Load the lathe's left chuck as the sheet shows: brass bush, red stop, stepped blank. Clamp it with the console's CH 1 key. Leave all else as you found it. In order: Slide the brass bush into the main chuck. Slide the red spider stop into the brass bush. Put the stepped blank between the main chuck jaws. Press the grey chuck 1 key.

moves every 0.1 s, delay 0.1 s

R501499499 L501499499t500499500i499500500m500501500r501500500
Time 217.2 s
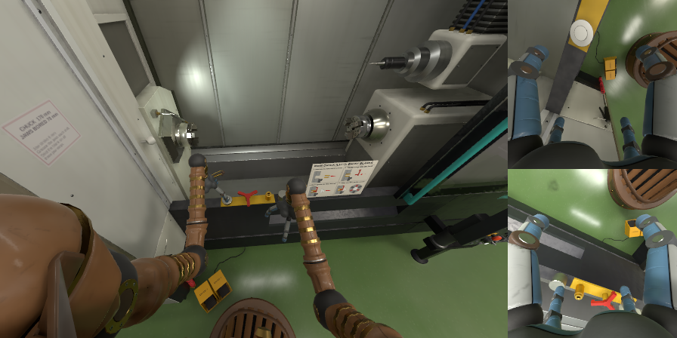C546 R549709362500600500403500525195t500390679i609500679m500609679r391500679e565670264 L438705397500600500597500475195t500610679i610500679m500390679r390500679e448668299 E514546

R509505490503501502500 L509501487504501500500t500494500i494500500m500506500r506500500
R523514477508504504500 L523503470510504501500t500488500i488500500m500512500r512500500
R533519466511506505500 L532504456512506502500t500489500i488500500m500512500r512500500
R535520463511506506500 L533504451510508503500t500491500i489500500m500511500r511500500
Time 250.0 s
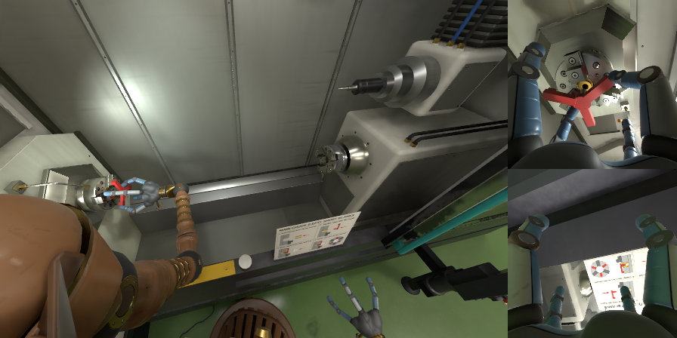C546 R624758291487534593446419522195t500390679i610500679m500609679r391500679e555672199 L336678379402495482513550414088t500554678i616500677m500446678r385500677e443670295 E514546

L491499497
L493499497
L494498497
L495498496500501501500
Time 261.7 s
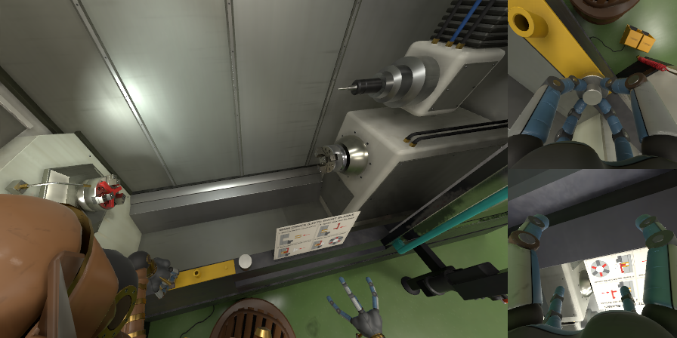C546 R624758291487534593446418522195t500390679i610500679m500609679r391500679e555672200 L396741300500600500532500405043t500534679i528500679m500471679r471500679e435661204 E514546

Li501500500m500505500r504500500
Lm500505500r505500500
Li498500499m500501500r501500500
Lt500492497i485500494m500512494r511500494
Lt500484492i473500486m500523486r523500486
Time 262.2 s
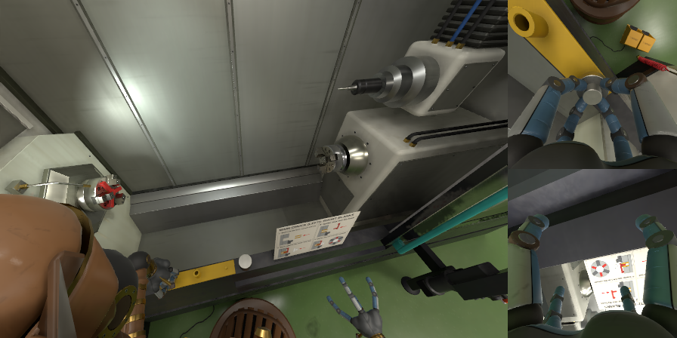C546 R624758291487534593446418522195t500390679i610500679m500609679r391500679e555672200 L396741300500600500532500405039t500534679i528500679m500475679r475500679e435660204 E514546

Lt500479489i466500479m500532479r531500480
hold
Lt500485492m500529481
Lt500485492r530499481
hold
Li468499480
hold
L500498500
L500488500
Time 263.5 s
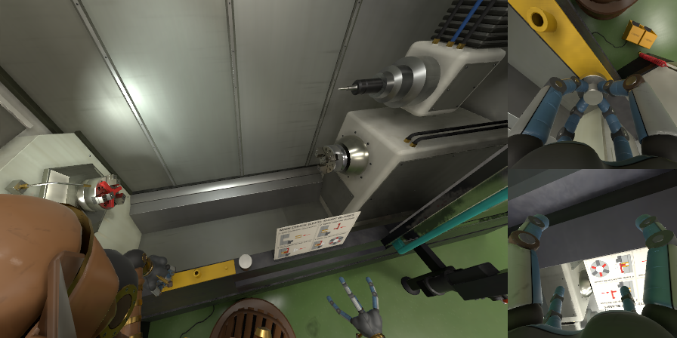C546 R625758291487534593446419522195t500390679i610500679m500609679r391500679e556672200 L395729301496600505533506406029t500527676i525501678m500478677r476501678e436659202 E514546

L498468520509496515500
L500479522508495516500
L500483523507494517500
L500485524507494517500
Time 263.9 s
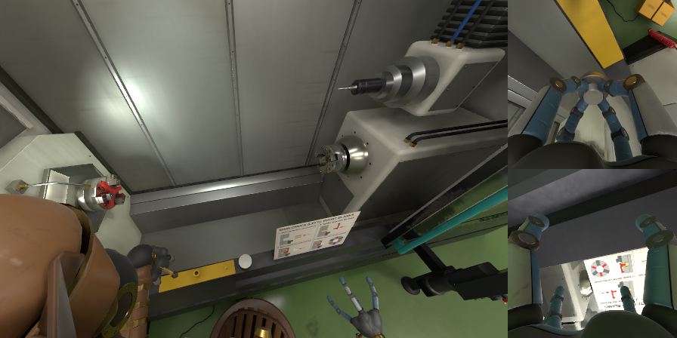C546 R625758291487534593446419522195t500390679i610500679m500609679r391500679e555672200 L393716311473595517537526411029t500527676i525501678m500478677r476501678e438658199 E514546

L499484526507494517500
L498484528507494517500
L496483530507493517500i468498480m500528482r530497481
L495483532506492516500
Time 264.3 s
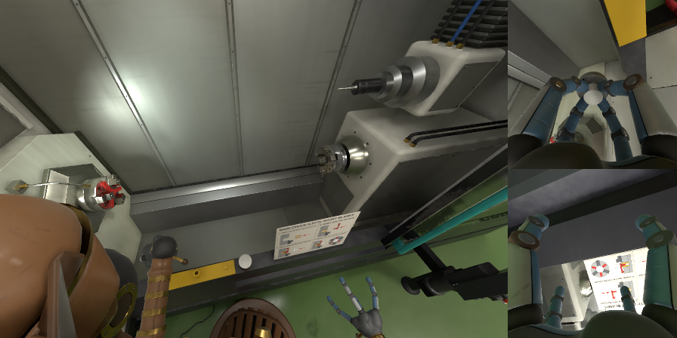C546 R625758291487534593446419522195t500390679i610500679m500609679r391500679e555672200 L391710323448583522536544418029t500527676i525501678m500478677r476501678e440661204 E514546

L494483534505492516500
L492482537505491517500
L490481539505491517500
L488481540504491516500
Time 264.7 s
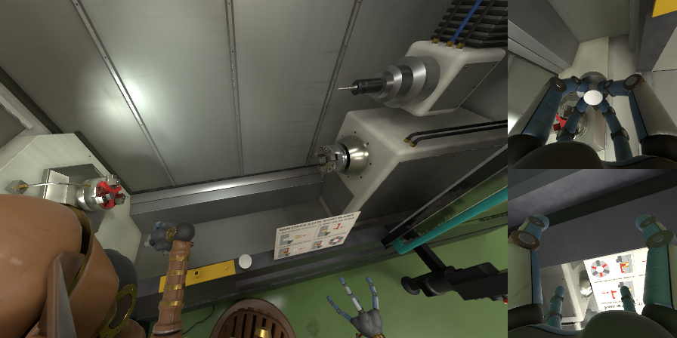C546 R625758291487534593446419522195t500390679i610500679m500609679r391500679e555672200 L386702338427565519533559426029t500527676i525501678m500478677r476501678e442668219 E514546

L486481541503490516500
L483480542502489516500
L482479544501490516500
L480478544499490516500
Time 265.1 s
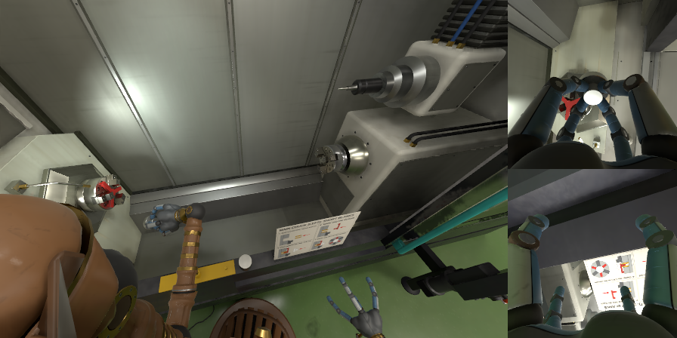C546 R625758291487534593446419522195t500390679i610500679m500609679r391500679e555672199 L379693356411545508529569434029t500527676i525501678m500478677r476501678e444675244 E514546

L478478544498490516500
L475478543497490516500
L473478541496491516500
L472478540495492516500
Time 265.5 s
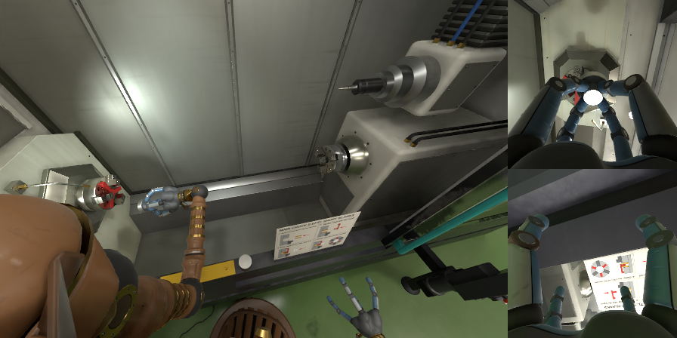C546 R624758291487534593446419522195t500390679i610500679m500609679r391500679e555672199 L368684375403522491523573435029t500527676i525502678m500478677r476501678e448675273 E514546

L470479536494493515500i467497480
L465482525494495512500
L461487513496497509500
L460493500
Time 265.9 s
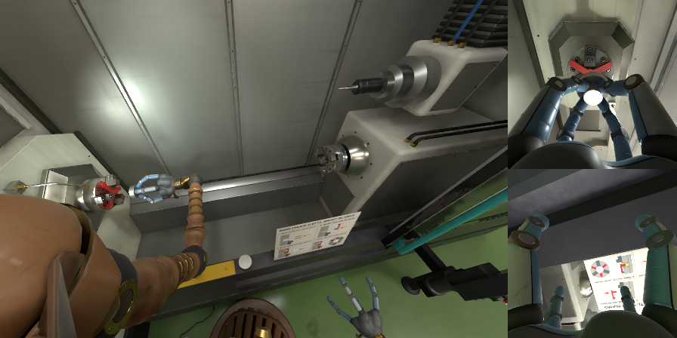C546 R624758290487534593446419522195t500390679i610500679m500609679r391500679e555671198 L353675388402501480515571431029t500527676i525501678m500478677r476501678e447668298 E514546

L463496493499500501500
L478498492
L494498496
hold
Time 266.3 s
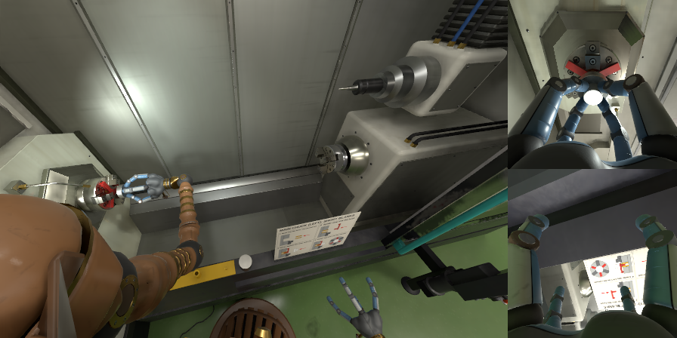C546 R625758290487534593446419522195t500390679i610500679m500609679r391500679e556671199 L341674387402499479514570430029t500527676i525501678m500478677r476501678e443667303 E514546

hold
hold
L500498498500500501500i467496480m499527483
L498497497
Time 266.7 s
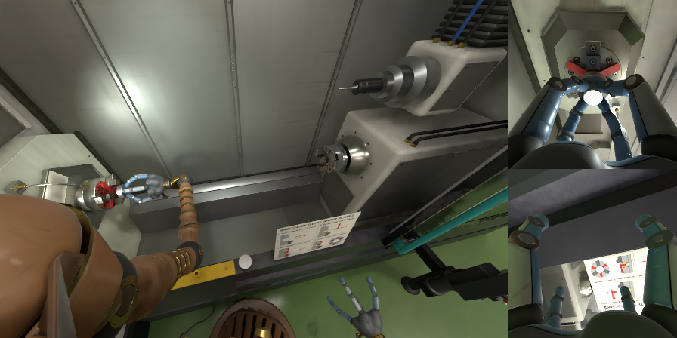C546 R625758291487534593446419522195t500390679i610500679m500609679r391500679e555671199 L341675387402499480514570430029t500527676i525501678m500478677r476501678e443667303 E514546

L495496497500501501500
L492496497
L491497497
L491497497
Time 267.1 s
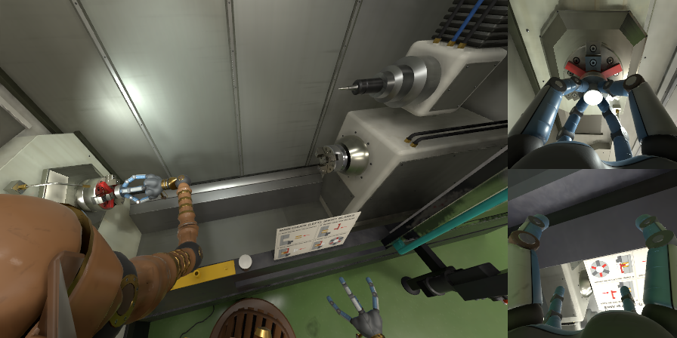C546 R625758291487534593446419522195t500390679i610500679m500609679r391500679e555671199 L338674387402499480513570430029t500527676i525501678m500478677r476501678e442667302 E514546

L491497496
L492497496
L493498496
L494498497
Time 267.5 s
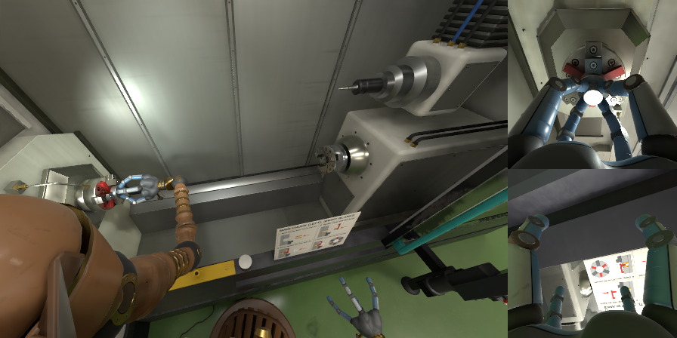C546 R625758291487534593446419522195t500390679i610500679m500609679r391500679e556671199 L334675386402499480513570430029t500527676i525501678m500478677r476501678e441667302 E514546

L495498497
L496498498
L496498498
L497498498
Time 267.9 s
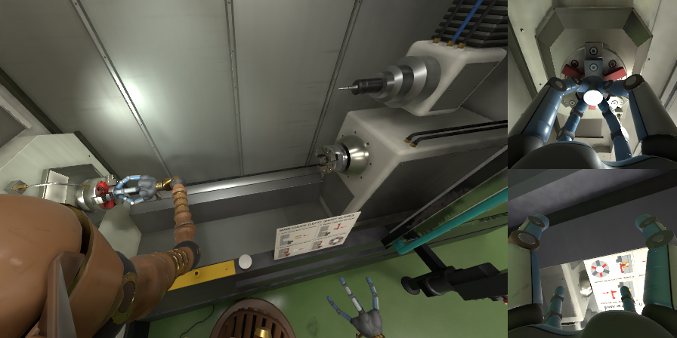C546 R625758291487534593446419522195t500390679i610500679m500609679r391500679e555672199 L332675386402499480513570430029t500527676i525501678m500478677r476501678e440666303 E514546

hold
hold
L500498499
hold
hold
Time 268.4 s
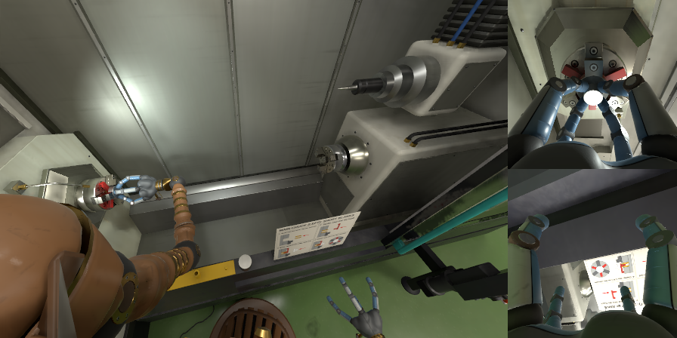C546 R624758291487534593446419522195t500390679i610500679m500609679r391500679e555671199 L331675386402499480513570430029t500527676i525501678m500478677r476501678e440666303 E514546

hold
L499499498500500500500t500487493i472496483m500524486r527498484
Lt500495497i487498494m500510495r512499494
Lt500501500i500500501m500499500r500500501
Lt500501500i501500500r499500500
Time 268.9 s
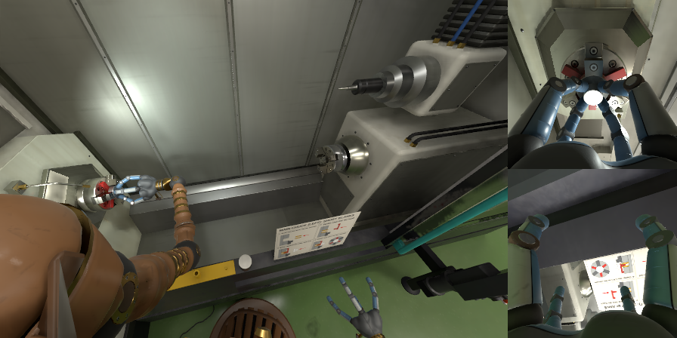C546 R624758291487534593446419522195t500390679i610500679m500609679r391500679e555671199 L331675386402499480513570430030t500528676i525501678m500478678r476501678e440666303 E514546

Lt500501500i502500500m500498500r499500500
Lt500501499i502500499r498499499
Lt500504500i505499500m500495500r495499500
Lt500508501i509499500m500490500r490499500
Lt500509503i511498501m500490501r489499501
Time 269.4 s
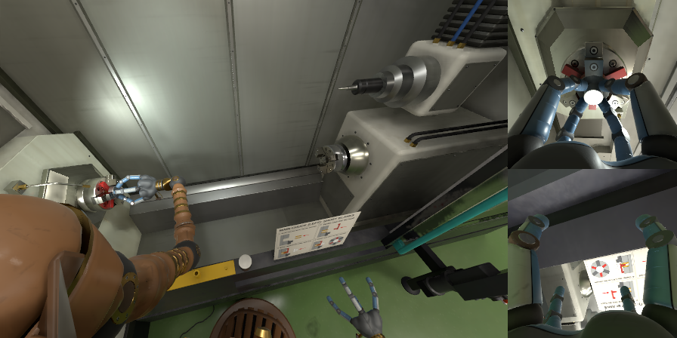C546 R624758291487534593446419522195t500390679i610500679m500609679r391500679e555672199 L331675386402499480513570430036t500531676i528502678m500475678r473501678e440666303 E514546

Lt500505502i510498501r489499501
L500500498t500503502r493499501
R500499498499502505500 L506500499i501500500m500499500r499500500
R500499497498504512500 L516500501t500496499i491501498m500506498r508500498
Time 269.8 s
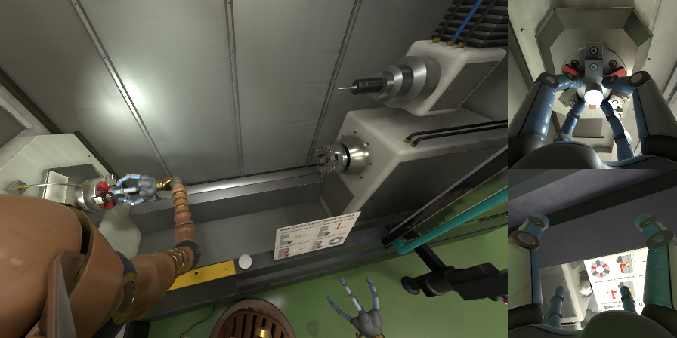C546 R624759291487534593446419522195t500390679i610500679m500609679r391500679e555671199 L331675386402499480513570430052t500538678i538499678m500467678r463500678e440666303 E514546

R500500497498506516500 L532499504t500490496i483501494m500514494r517500494
R500500497498506516500 L545498505500501500500t500499500i501500501m500497501r499500501
R500500497498506515500 L546492494500505500500t500501500i502500501m500496501r497500501
R500500497499506515500 L540484478501510501500t500503503i508500504m500490504r492500504
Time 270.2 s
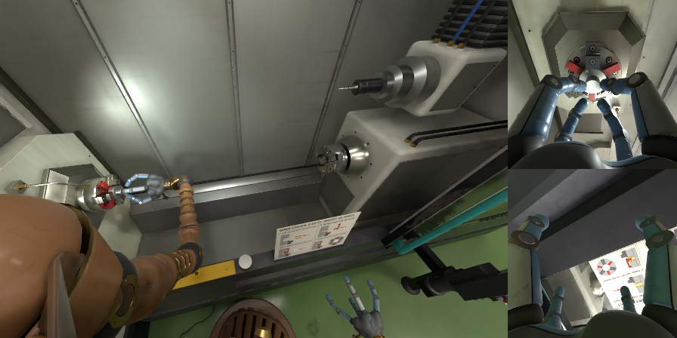C546 R624758290487534593467410529195t500390679i610500679m500609679r391500679e555671198 L344675387402499481513570430038t500533676i528500675m500474675r473500675e444668301 E514546

R500500497499505515500 L532479467501512501500
R500499497498505514500 L526478463500513501500t500500501i502500501
R500499499498505513500 L524478462500514501500
R500500499498505514500 L524478461500515501500
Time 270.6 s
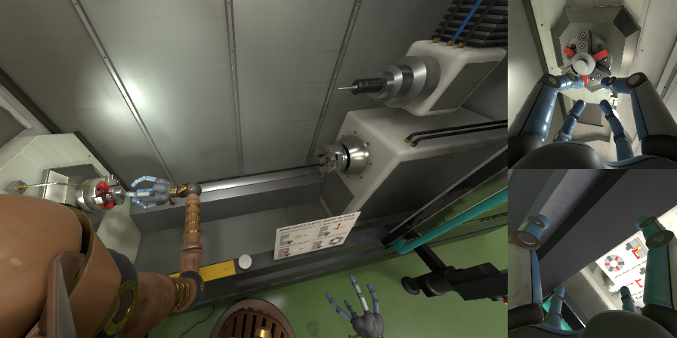C546 R624758289487534593491406533195t500390679i610500679m500609679r391500679e554671198 L359667377400499499500571429051t500536679i535500679m500465679r465500679e446675275 E514546

R500500500498505515500 L525477461500515501500
R499500500498505515500 L525476460500515501500
R499500499498505514500 L521478464500513501500e502491437
R500499499498506515500 L511488479500507501500e505493465
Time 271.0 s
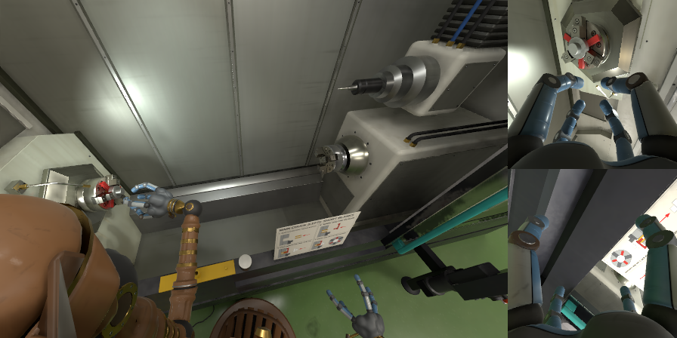C546 R624759289487534593515408536195t500390679i610500679m500609679r391500679e555671199 L370657361403500522484571431051t500536679i535500679m500464679r465500679e445675243 E514546

R500499499498506515500 Le503498490
R499500500498506515500 L499500501
R499500501498505513500
R499500500499502507500
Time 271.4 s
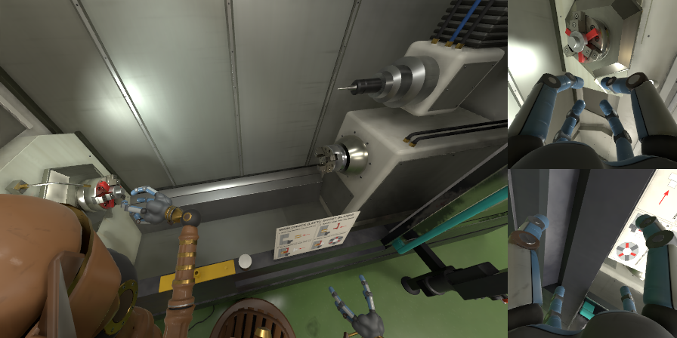C546 R624759289488534593539415536195t500390679i610500679m500609679r391500679e554671199 L373654356404499529479570432051t500536679i535500679m500464679r465500679e446673234 E514546

R499500499500500502500 L500500498
hold
R500499499
hold
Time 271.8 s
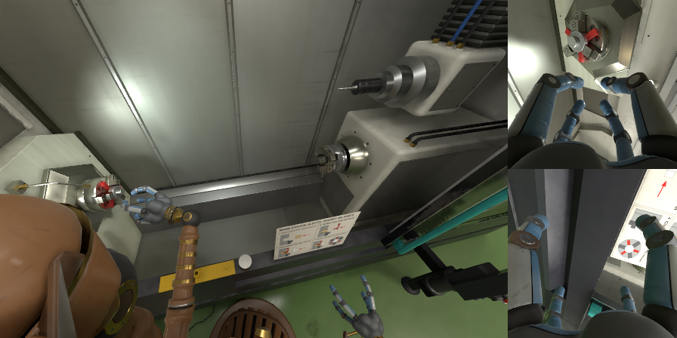C546 R624759289487534593546419536195t500390679i610500679m500609679r391500679e554671199 L373654356404499528479570432051t500536679i535500679m500464679r465500679e446673234 E514546

hold
R500499499
R501499499
hold
hold
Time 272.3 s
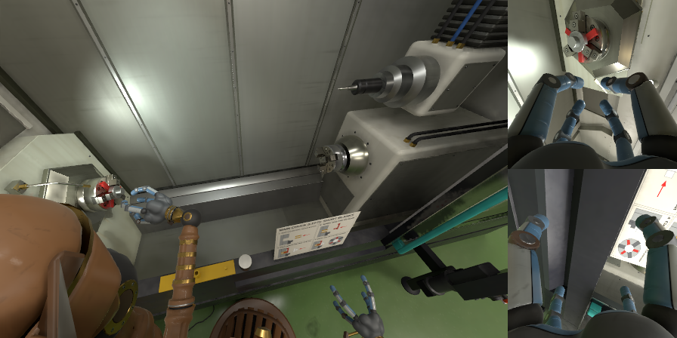C546 R624759289487534593545418536195t500390679i610500679m500609679r391500679e554671199 L373654356404499528479570432051t500536679i535500679m500464679r465500679e446673234 E514546

hold
E488501
E461502
E428504
E400506
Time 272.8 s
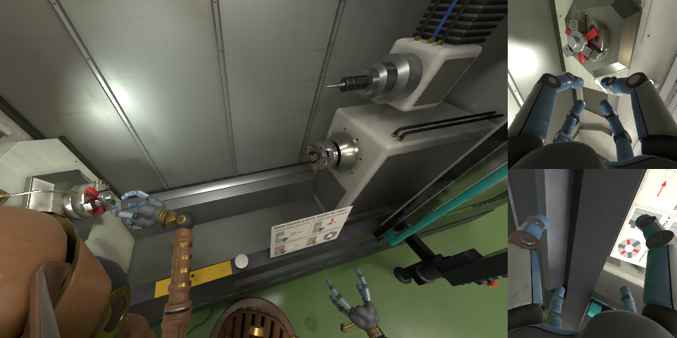C546 R619758300479534592542418540195t500390679i610500679m500609679r391500679e557671204 L362654344402499520485570431051t500536679i535500679m500464679r465500679e446673229 E509546

E387506
E394506
E419504
hold
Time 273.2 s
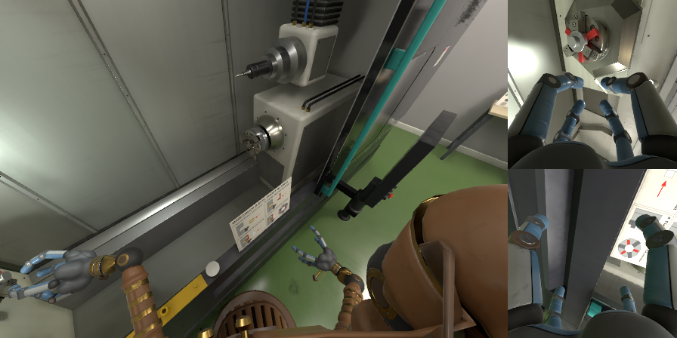C548 R577758344440534573520418554195t500390679i610500679m500609679r391500679e565671231 L328653270403499474518570431051t500536679i535500679m500464679r465500679e454673204 E483548

hold
hold
hold
hold
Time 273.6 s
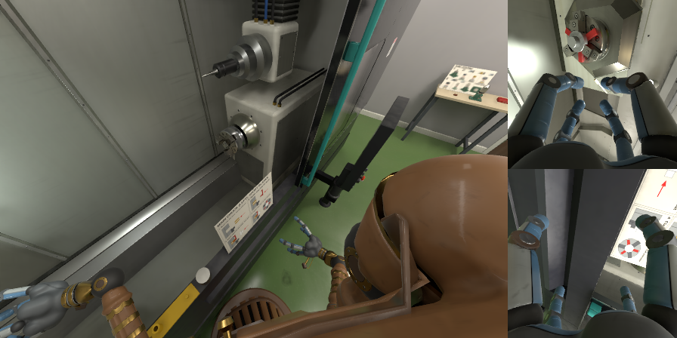C548 R564758352433534566514418556195t500390679i610500679m500609679r391500679e564671238 L325653250407499463525570434051t500536679i535500679m500464679r465500679e458673199 E476548

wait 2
Rt500504502i498500501m500498501r502500501
Rt500533511i491501504m500491504r509501504
Rt500572511i455503512m499455512r545502512
Rt500602495i437504511m499437511r563503511
Rt500605469i442504506m499442506r558503506
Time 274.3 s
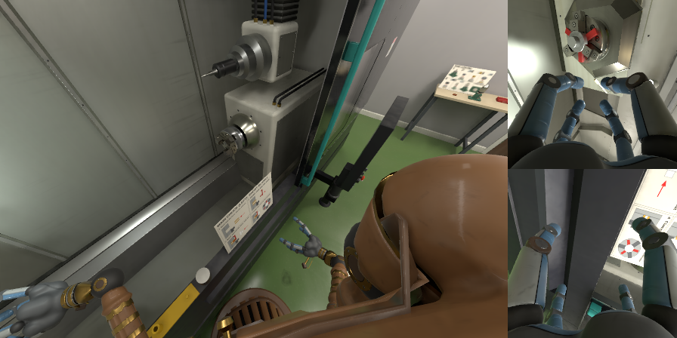C548 R564758352433534566514418556153t500424690i597501684m500597684r403501684e564671238 L325653250407499463525570434051t500536679i535500679m500464679r465500679e458673199 E476548

Rt500567470m500465501
Ri486501499m500486499r514501499
Rt500506495i495500500m500495499r505500500
Rt500495504i492499494m500492493r508499494
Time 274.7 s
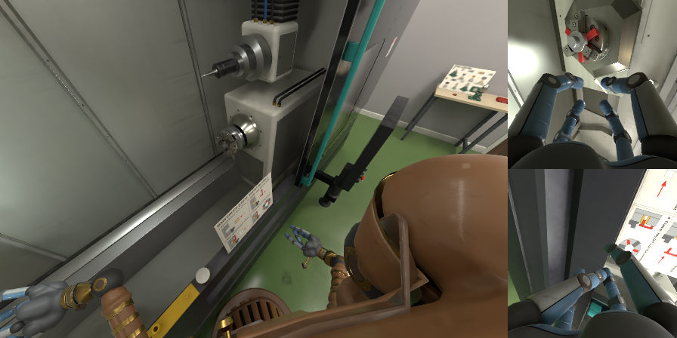C548 R564758352433534566514418556000t500526662i541505691m499541691r459504691e564671238 L325653250407499463525570434051t500536679i535500679m500464679r465500679e458673199 E476548

Rt500491507i488497476m501489477r512498476
Rt500479514i490496453m501494453r510497453
Rt500483511i503496453m501500452r497497451
Rt500482512i506498466m500500461r494498468
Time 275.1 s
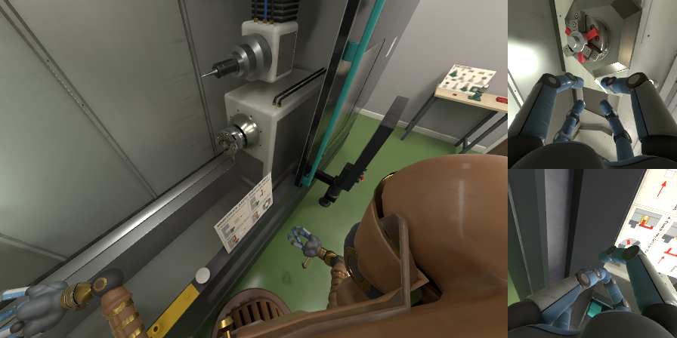C548 R564758352433534566514418556000t500523664i524502666m500534672r476502666e564671238 L325653250407499463525570434051t500536679i535500679m500464679r465500679e458673199 E476548

Rt500489506i509499486m500503486r492499490
Ri506500495m500505496r494500497
Rm500502497r496500497
Ri502500499
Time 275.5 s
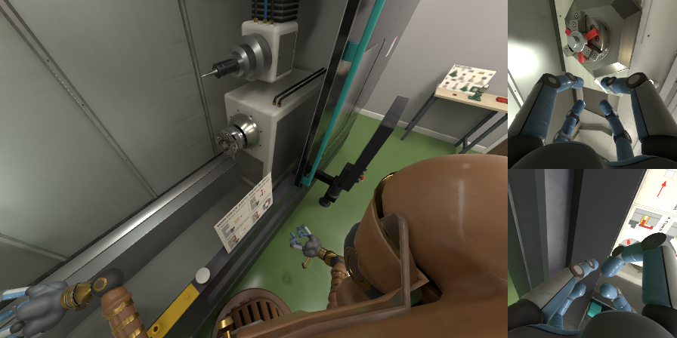C548 R564758352433534566514418556012t500502678i533500633m500533635r468500635e564671238 L325653250407499463525570434051t500536679i535500679m500464679r465500679e458673199 E476548

B500497500
B499492500
B498487500
B497482501
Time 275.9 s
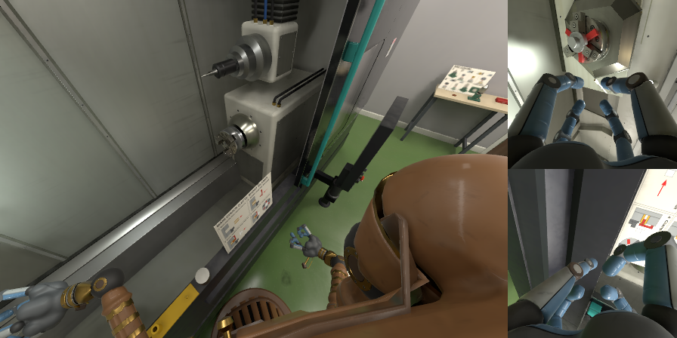C548 R564758352433534566513418556014t500500678i534500632m500534632r466500632e566671238 L325654250407499463525570434051t500536679i535500679m500464679r465500679e459673199 E476548

B497478501
B497474501
B496470501
B495466502
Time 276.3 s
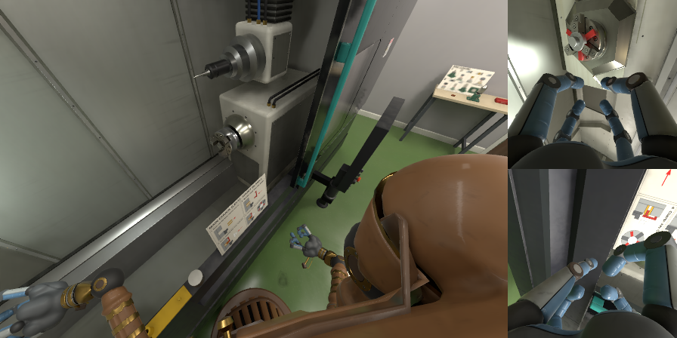C548 R564758352433534566514418556014t500500678i534500632m500534632r466500632e565671238 L325653250407499463525570434051t500536679i535500679m500464679r465500679e458673199 E476548

B495462502
B495458502
B494454502
B493450502
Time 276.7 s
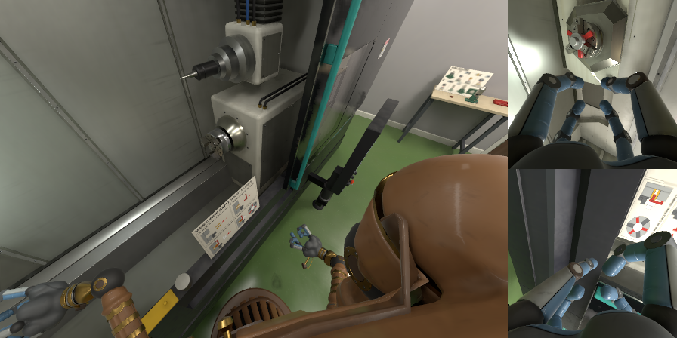C548 R564758352433534566514418556014t500500678i534500632m500534632r466500632e565671238 L325654250407499463525570434051t500536679i535500679m500464679r465500679e458673199 E476548

B493447502
B493445503
B492443503
B492440503
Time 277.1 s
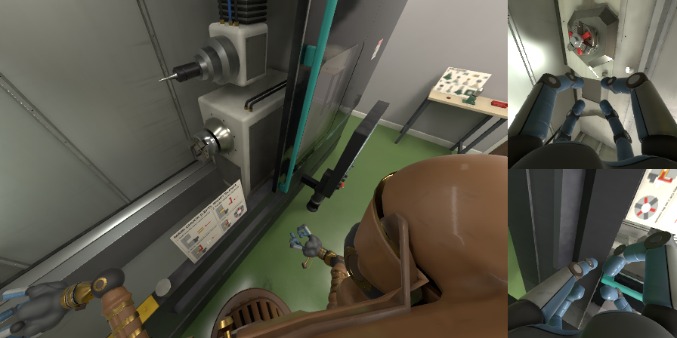C548 R564758352433534566514418556014t500500678i534500632m500534632r466500632e565671238 L325653250407499463525570434051t500536679i535500679m500464679r465500679e458673199 E476548

B492437503
B492435503
B491434503
B491433503
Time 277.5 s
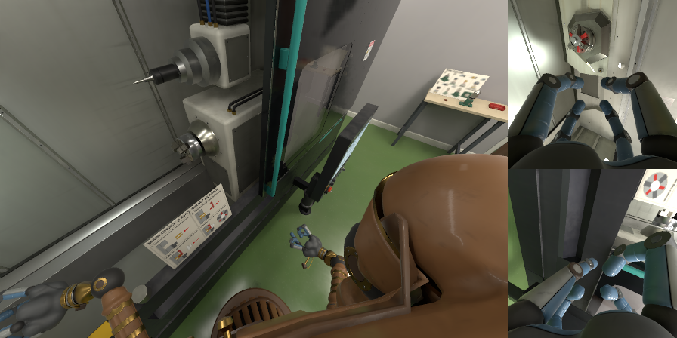C548 R564758352433534566514418556014t500500678i534500632m500534632r466500632e565671238 L325654250407499463525570434051t500536679i535500679m500464679r465500679e458673199 E476548

B491432503
B491431503
B491431503
B491431503
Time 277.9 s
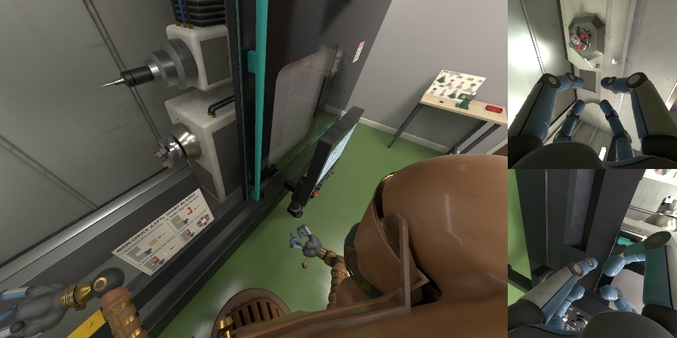C548 R564758352433534566514418556014t500500678i534500632m500534632r466500632e565671238 L325653250407499463525570434051t500536679i535500679m500464679r465500679e458673199 E476548

B491431503
B491431503
B491432503
B491434503
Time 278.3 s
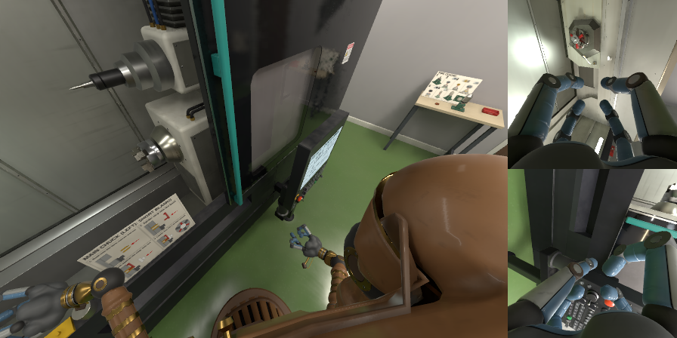C548 R564758352433534566514418556014t500500678i534500632m500534632r466500632e564671238 L325653250407499463525570434051t500536679i535500679m500464679r465500679e458673199 E476548

B491436503
B492437503
B492439503
B492441502
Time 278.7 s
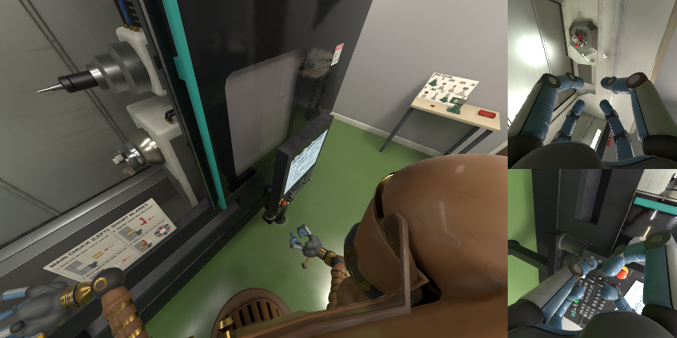C548 R563758352432534565514418556014t500500678i534500632m500534632r466500632e564671238 L325653250407499463525570434051t500536679i535500679m500464679r465500679e457673199 E476548

B493444502
B493447502
B493450503
B494453502
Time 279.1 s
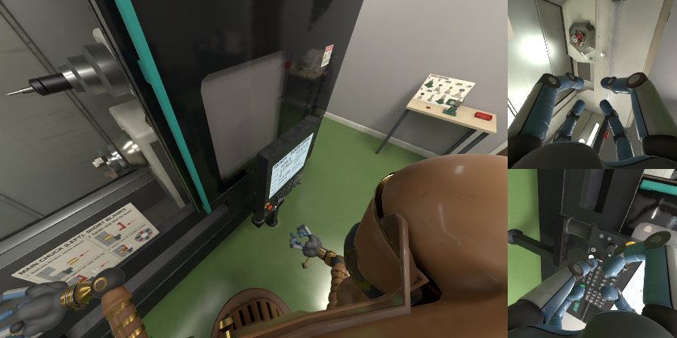C548 R563758352432534565514419556014t500500678i534500632m500534632r466500632e564671238 L324653250407499463525570434051t500536679i535500679m500464679r465500679e457673199 E476548

B495457502
B495461502
B495465502
B495469501
